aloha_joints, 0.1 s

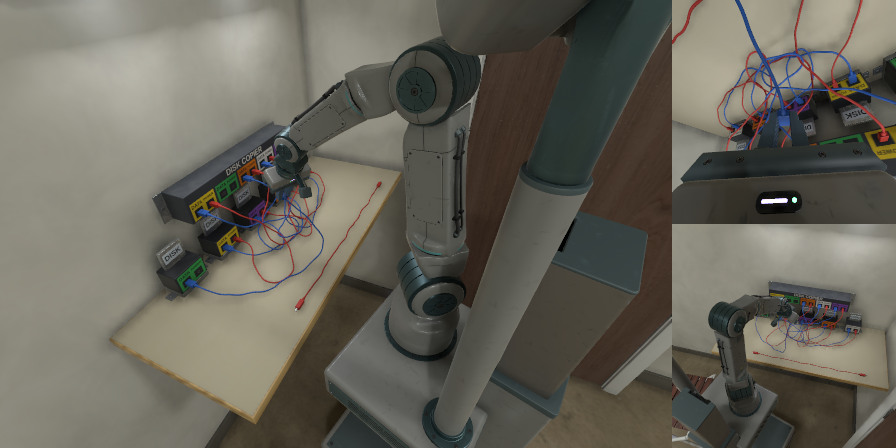R joints -46 2 -47 124 -13 26 24, 522 -29 188, 49 -13 -86, 24 97 -1, 16. Torso joints 471. Base. Camera -93 442 676, 52 -58 -62, -77 -64 -4
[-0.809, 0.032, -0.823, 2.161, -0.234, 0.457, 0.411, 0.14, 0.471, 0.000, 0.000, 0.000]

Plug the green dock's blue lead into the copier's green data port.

[-0.792, 0.056, -0.764, 2.104, -0.061, 0.475, 0.155, 0.00, 0.471, 0.000, 0.000, 0.000]
